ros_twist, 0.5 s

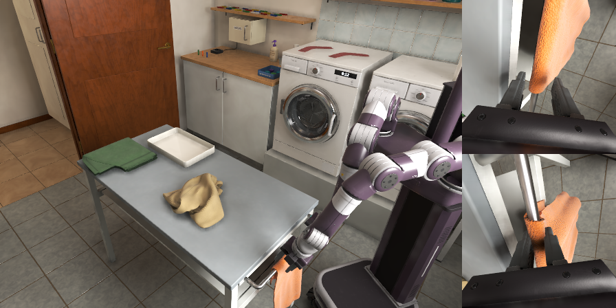R 422 -40 760, 21 -37 -91, -45 79 -43, 22. L 585 68 792, 20 -37 -91, -45 79 -42, 45. Base. Camera 1023 706 1727, -28 -80 -54, -95 32 2

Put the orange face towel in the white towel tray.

right_twist: {linear: {x: 0.000, y: 0.000, z: 0.000}, angular: {x: 0.00, y: 0.00, z: 0.00}}
right_gripper: {position: 0.019}
left_twist: {linear: {x: 0.001, y: -0.002, z: 0.000}, angular: {x: 0.00, y: 0.00, z: 0.00}}
left_gripper: {position: 0.045}
cmd_vel: {linear: {x: 0.000, y: 0.000}, angular: {z: 0.000}}
